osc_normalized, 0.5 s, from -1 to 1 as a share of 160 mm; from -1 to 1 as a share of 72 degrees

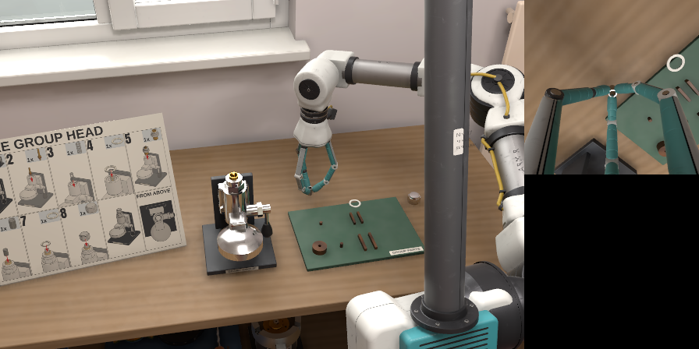R 677 -26 40, 2 1 -100, -99 -15 -2, 8, tips 0 -9 199, 10 6 199, -8 6 199. Base. Camera -351 365 928, 76 -20 -61, -27 -96 -2

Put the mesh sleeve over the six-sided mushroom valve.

[-0.085, 0.170, 0.647, 0.034, -0.319, 0.323, 1.00, 0.000, 0.000, 0.000, 0.000, 0.000, 0.000, 0.000, 0.000, 0.000, 0.000, 0.000, 0.000]
